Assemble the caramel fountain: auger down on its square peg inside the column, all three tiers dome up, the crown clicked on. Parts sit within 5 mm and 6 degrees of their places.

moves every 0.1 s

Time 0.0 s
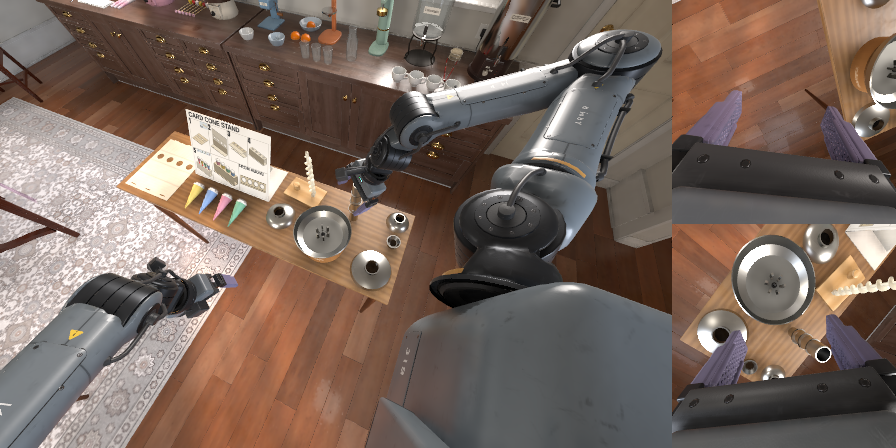C562 R509641344465593510457474587094e604554345 L421653278504598520582486555094e428543201 E434563

hold
B500500497
B500500490
B500500481
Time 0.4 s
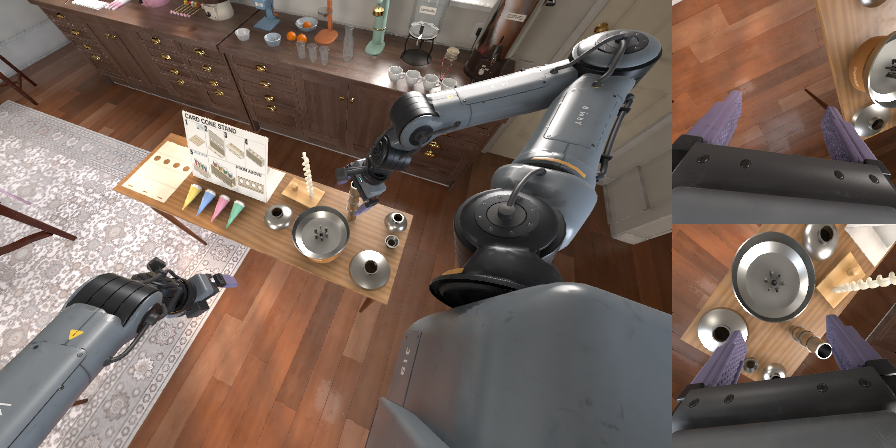C562 R510641344465593510458474587094e604554345 L422653279504598520583486554094e428543201 E434563

B500500471
B500500461
B500500453
B500500446
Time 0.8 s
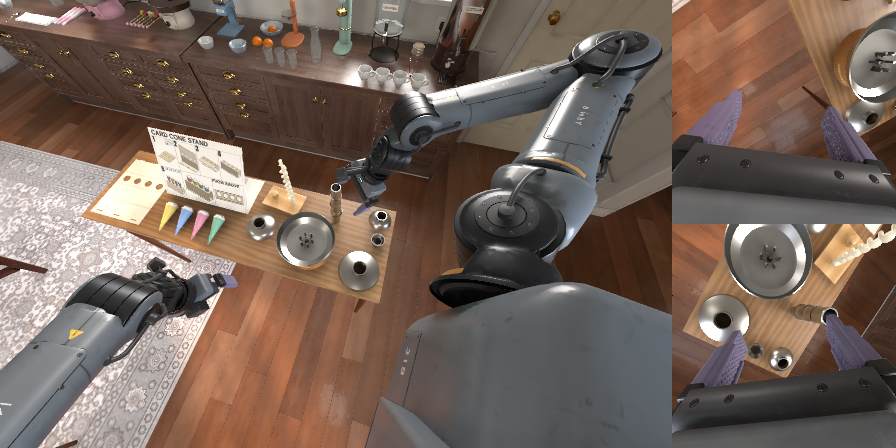C563 R512645345465593511459474587094e604557346 L423657281504598520584486553094e428547201 E434563

B500500439
B500500433
B500500429
B500500426
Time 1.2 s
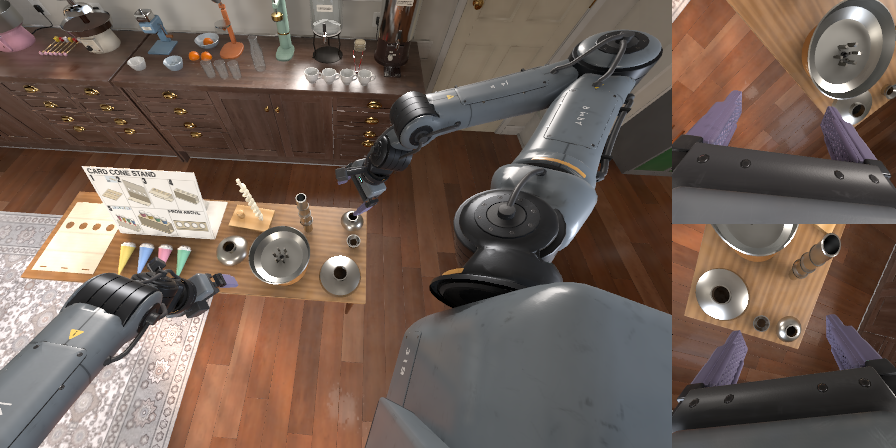C563 R514644344465593511459474587094e605557345 L425657280504598520584486553094e430547199 E434563

B500500423
B500500422
B500500422
B500500424
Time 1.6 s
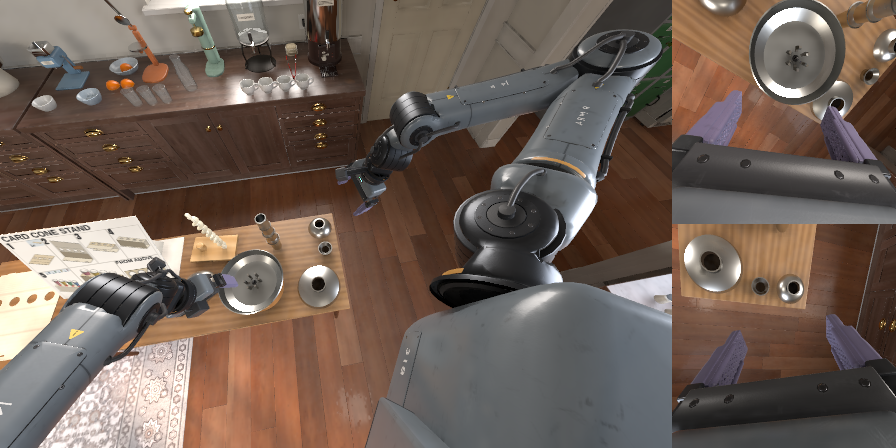C563 R519641346465593511460474588094e610553346 L429653282504598520584486552094e434543202 E434563

B500500426
B500500430
B500500436
B500500442
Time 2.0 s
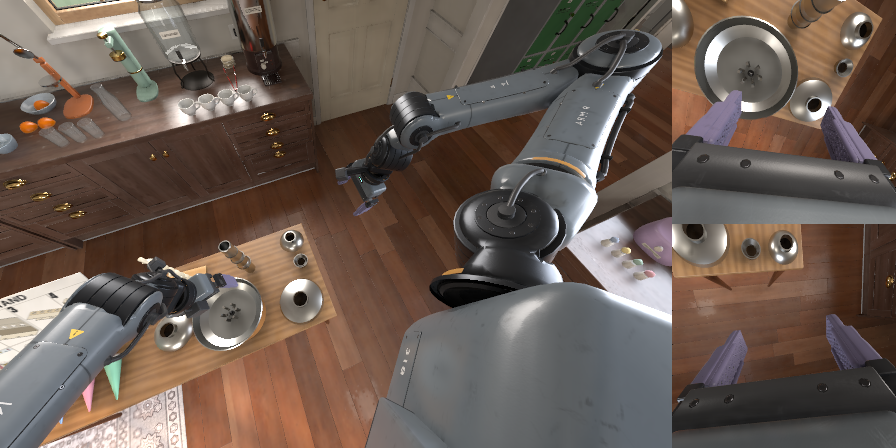C563 R512643344465593511459474587094e604555344 L423655279504598520584486553094e428545199 E434563

B500500448
B500500456
B500500465
B500500474
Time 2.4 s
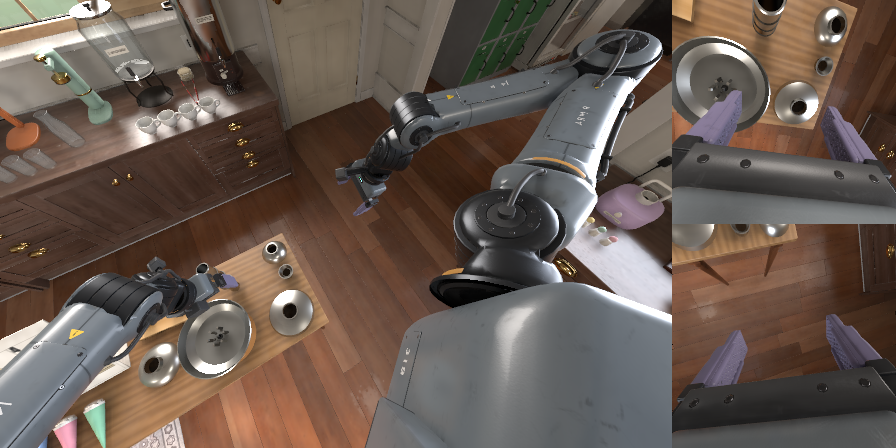C563 R512642344465593511458474587094e605554344 L423654279504598520583486553094e428544201 E434563

B500500484
B500500493
hold
hold
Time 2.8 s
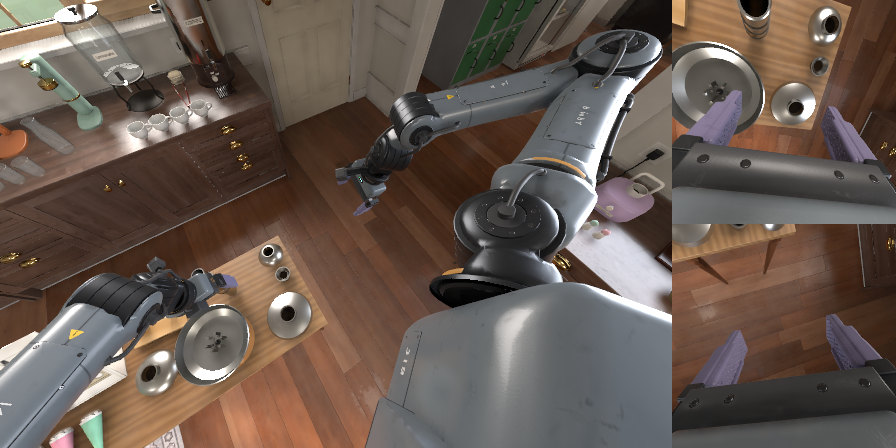C563 R511647346464593510456474586094e606559347 L424659278503598520582486556094e431549201 E434563

hold
hold
E505500
E522501
E548503
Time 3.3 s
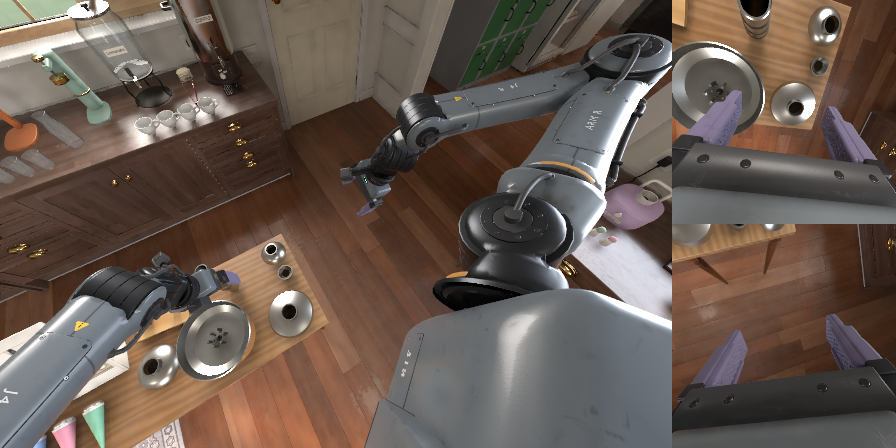C564 R519644345465593511460474588094e613556343 L429656281504598520584486552094e433546204 E437563

E578505
E607507
E630508
E647509
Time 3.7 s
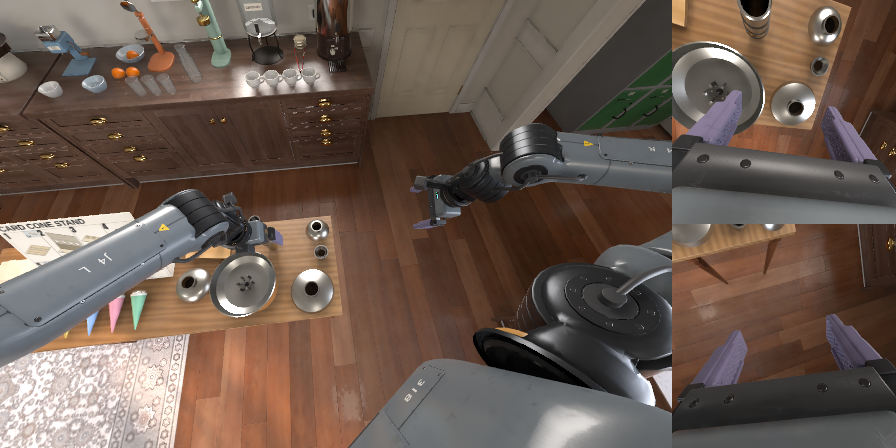C565 R554646328472593524499474597094e640559287 L446658306512598517598486513094e418548234 E464565

E656510
E657510
E650509
E635508
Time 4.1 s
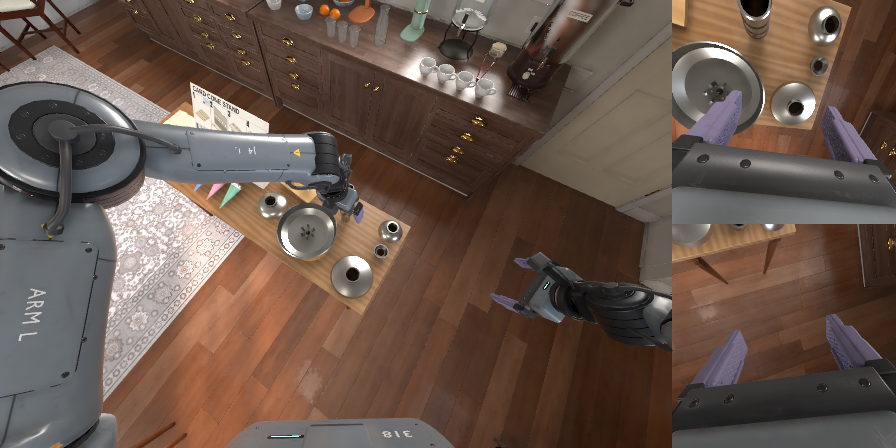C567 R608639273494593536560474576094e648552188 L510651324520598505585486449094e443541286 E503567

E612507
E583505
E551503
hold
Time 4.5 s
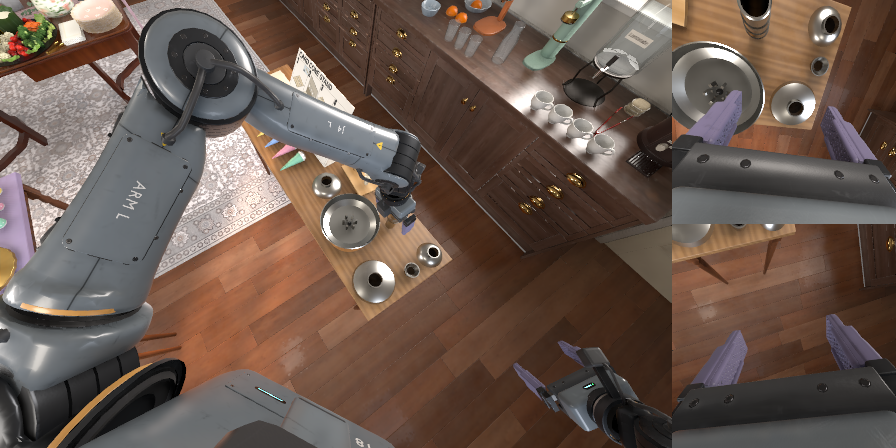C569 R608643226510593536586474544094e610555132 L541655313520598496555486418094e464545307 E524569

hold
hold
hold
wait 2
R495502513503500501500 L502499510499504492500e479510512
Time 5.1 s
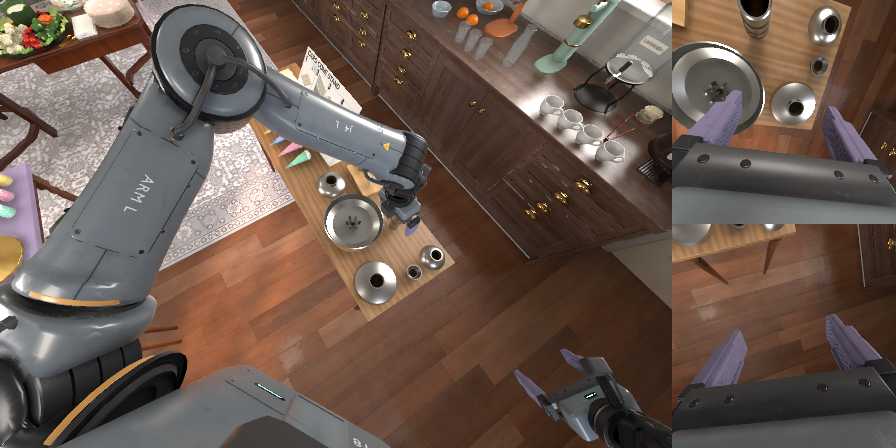C569 R608643223511593535588474541094e606555128 L543655312520598496553486416094e466545308 E525569

R489505528506499501500 L503498521498508483500e460518521
R484508540508499502500 L502495535499509476500e449523522
R482508546509499503500 L503493543501508472500e442531520
R480508550510500504500 L499493549505504472500
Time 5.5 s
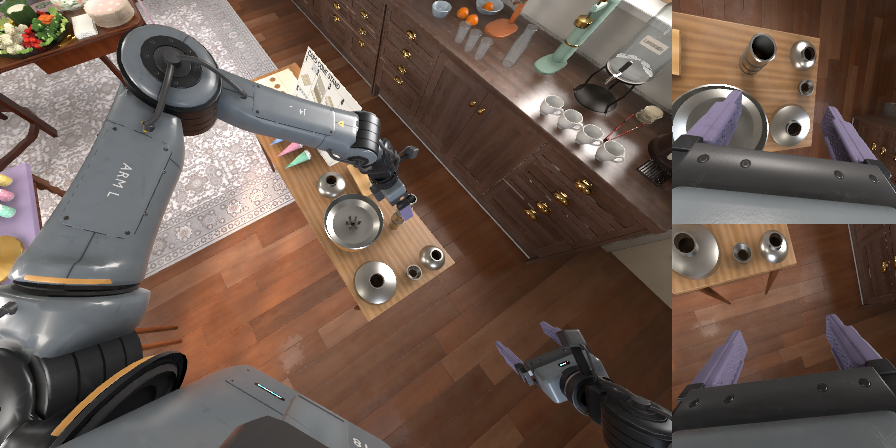C569 R602645239507589546588473539094e614561138 L545653326550586490534470411094e446555317 E525569

R479509550510500504500 L495493552508499476500
R478509549510501504500 L493494553511495480500
R479508549510501505500 L490495553513492484500
R478508548510502506500 L486496553514490489500
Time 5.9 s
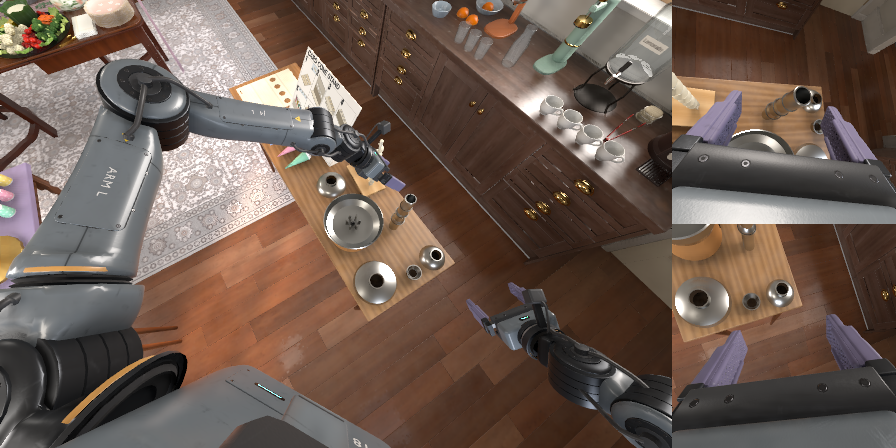C569 R592650262502581559590473534094e622572155 L542650349574567506531475408094e430565319 E525569

R477508548509502506500 L483498552514488493500
R477508548509503506500 L481500551514486497500
R477508547509504507500 L479500549514486500500e492510499
R476508546508504508500 L482500538511488502500e493509499
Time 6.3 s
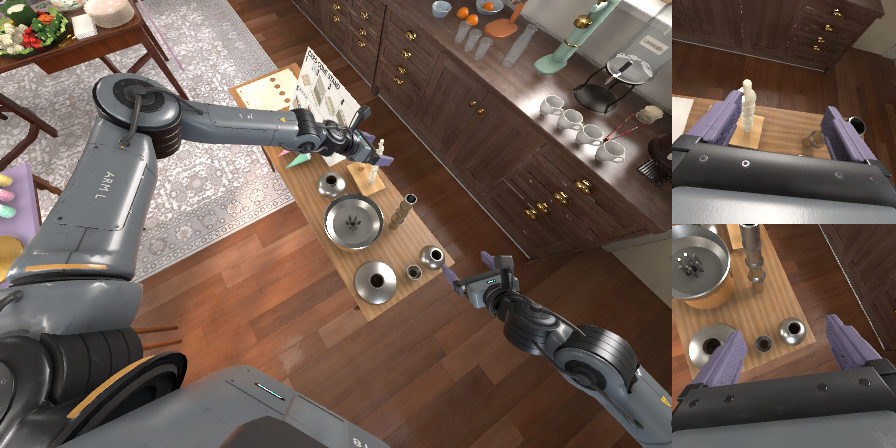C569 R582653283497572569594478526094e624584172 L534650372573559534547492412094e424570319 E525569

R475508547508504508500e496524540 L486501527508491503500e498505500
R475508546507505508500 L493500515e501501500
R476507546507505508500 L498500504501498500500e500501500
R475508545506505509500
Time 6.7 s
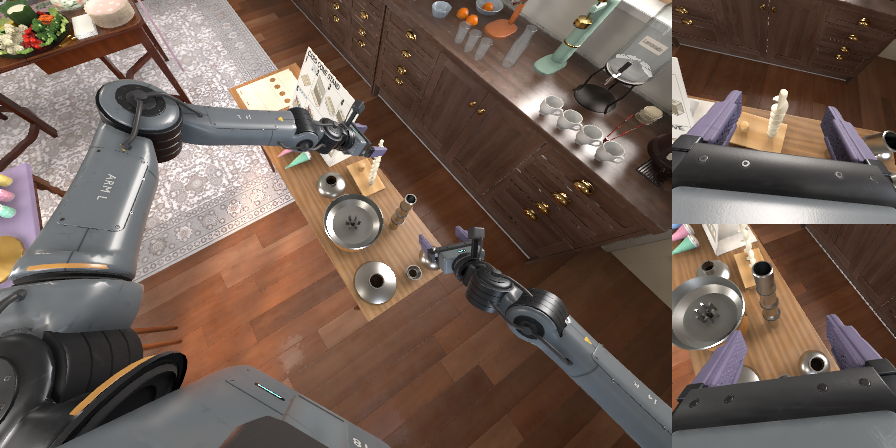C569 R571657304494564577598488517094e621595190 L530650379569558544554500416094e424571319 E525569

R476508543505506509500
R480506536505505508500
R486505525503504506500
R493503512
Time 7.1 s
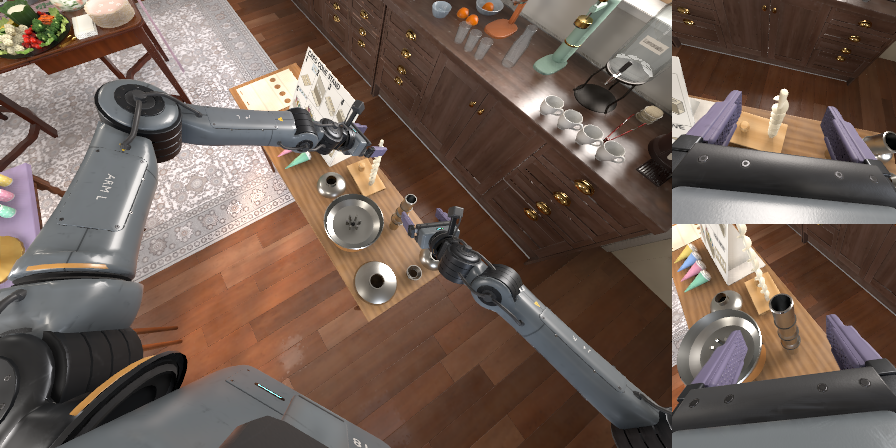C569 R562660320493558581600500509094e615604203 L530650379569558545555500416094e424571319 E525569

hold
R501499500501500500500
hold
hold
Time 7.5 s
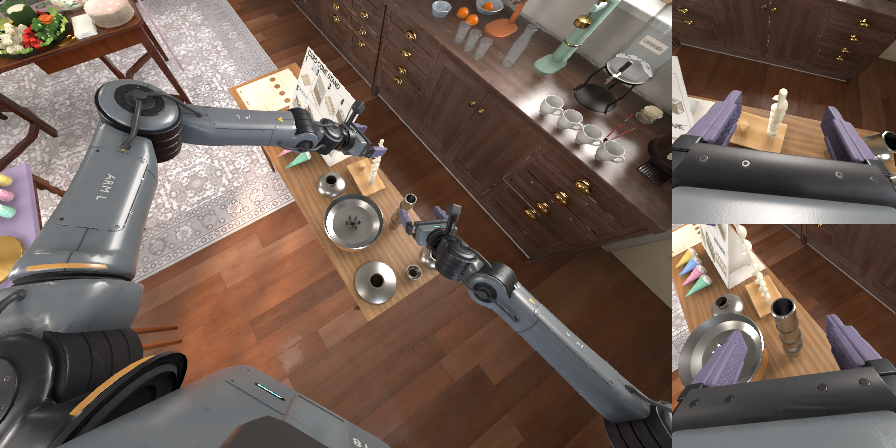C569 R561660321493557582600500509094e615604204 L530650379569558545555500416094e424571319 E525569

R499506509500500500467
R498513518
R497517524
R498518526
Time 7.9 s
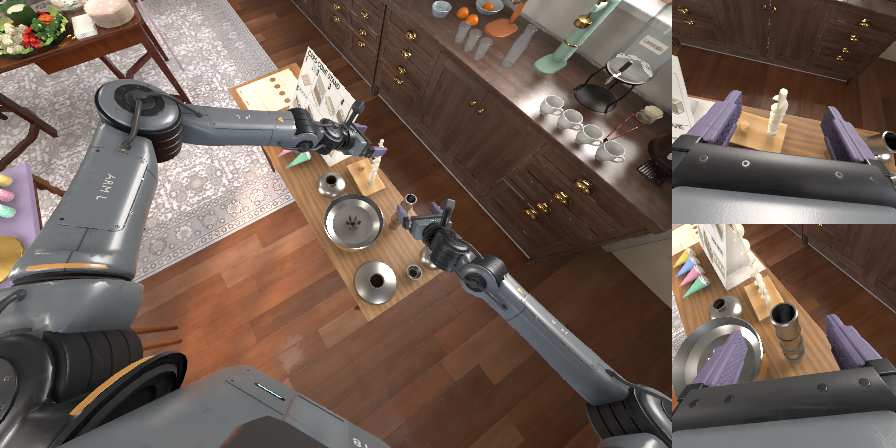C569 R561664326493557582600500509094e611607210 L530650379569558545555500416094e424571319 E525569

R498517523
R498514520
R498512517
R499510514
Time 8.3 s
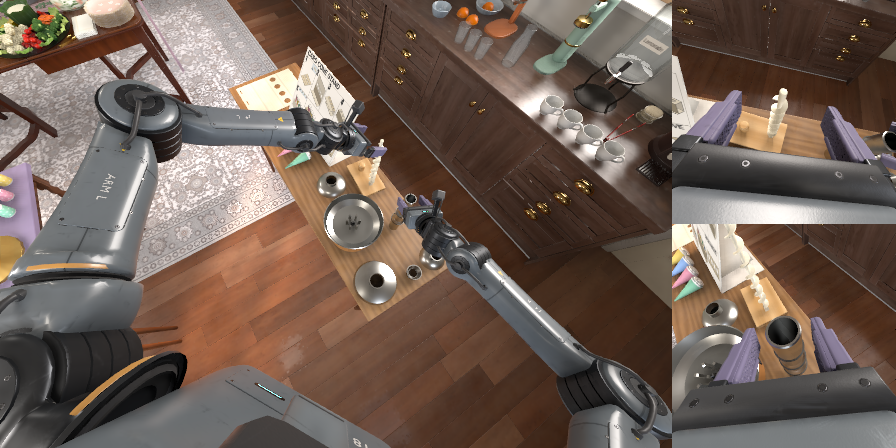C569 R560672337493558581600500509061e605611218 L530650379569558545555500416094e424571319 E525569

R500505508
hold
R500500500
R500500500500500500460
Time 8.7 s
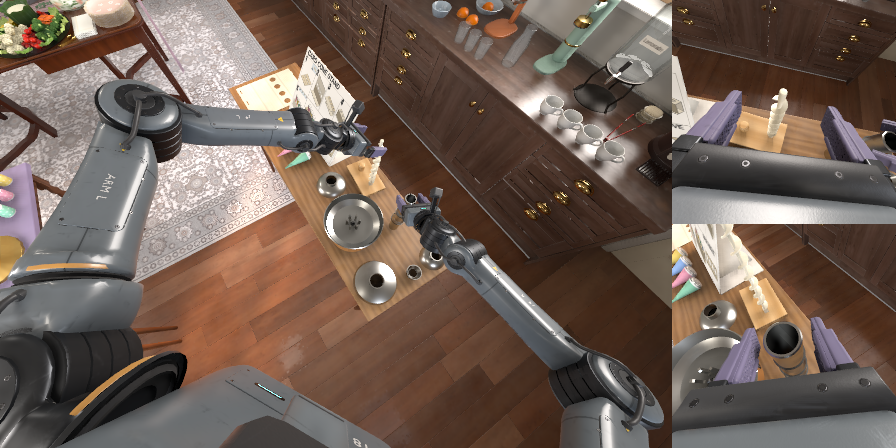C569 R559673339493557582600500509061e604611219 L530650379569558545555500416094e424571319 E525569

R500500500500500500460
R500500500500500500460
hold
R500500500500500500460
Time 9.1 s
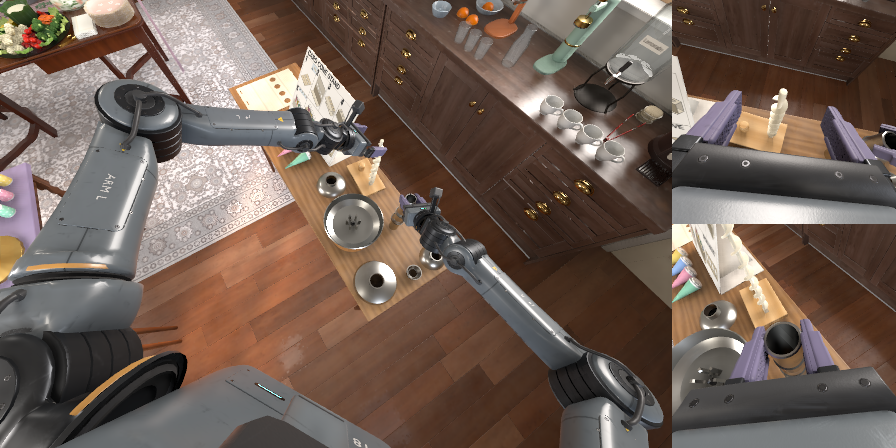C569 R559673339493557582600500509039e604611219 L530650379569558545555500416094e424571319 E525569

R500500500500500500490
R500500500500500500490
R500500500500500500490
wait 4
R500487500
R500472500
R500459501500499500500
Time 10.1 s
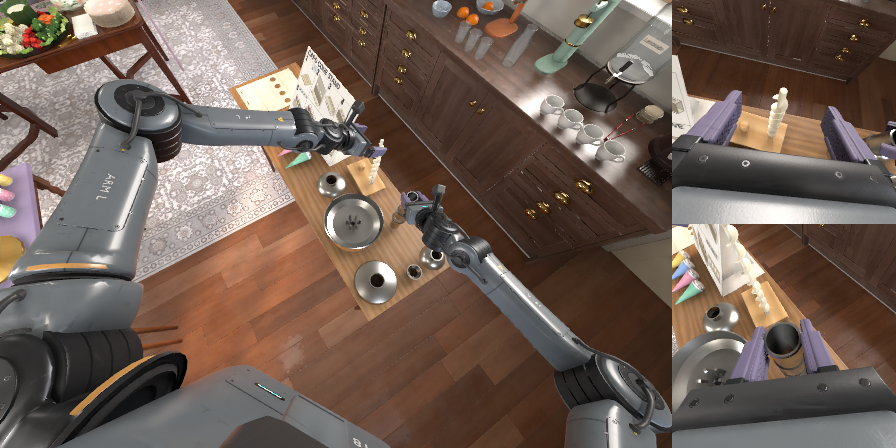C569 R559667339493558581600500509039e605609219 L530650379569558545555500416094e424571319 E525569

R499454500500498500500
R495449500501497500500
R489447500501496500500
R479450498500495500500
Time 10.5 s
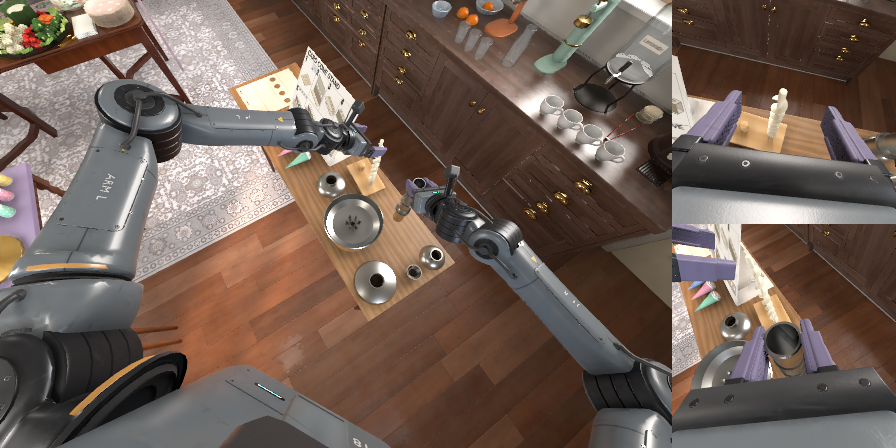C569 R557646339489558581599500513039e610601220 L530650379569558545555500416094e424571319 E525569

R469456497500495500500
R458467496500495500500e493488520
R450477495500495500500e488493523
R446488494500496501500e483500524
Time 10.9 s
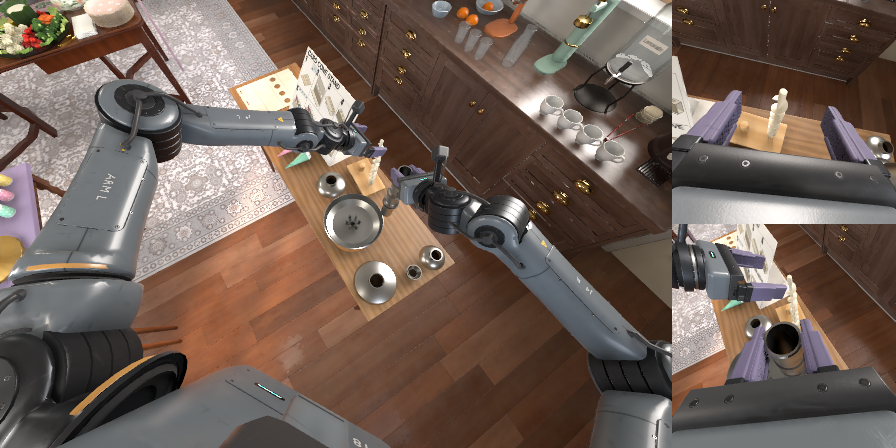C569 R540631337483558580598499521039e607596228 L530650379569558545555500416094e424571319 E525569

R446498493500496501500
R448508493500496500500
R454516494500497500500
R472522496
